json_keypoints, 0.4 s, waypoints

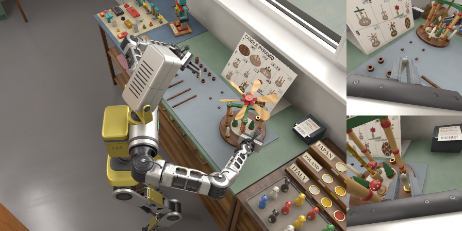R 594 85 97, 51 74 -43, 82 -57 -1, 23. L 335 539 120, 78 -47 -42, -52 -86 0, 13. Base. Camera 192 -891 1508, -1 62 -78, 100 -3 -4
{"right": {"points": [532.1, -3.9, 147.8, 576.4, 97.6, 96.8, 611.3, 73.3, 96.6]}, "left": {"points": [242.2, 595.2, 171.2, 326.8, 525.0, 120.4, 343.8, 553.0, 120.5]}, "base": [0.0, 0.0, 0.000]}

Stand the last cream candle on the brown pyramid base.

{"right": {"points": [405.5, -64.5, 182.3, 456.8, 33.5, 131.0, 489.9, 6.8, 130.9]}, "left": {"points": [242.2, 595.2, 171.3, 328.1, 527.1, 120.4, 342.5, 550.9, 120.5]}}
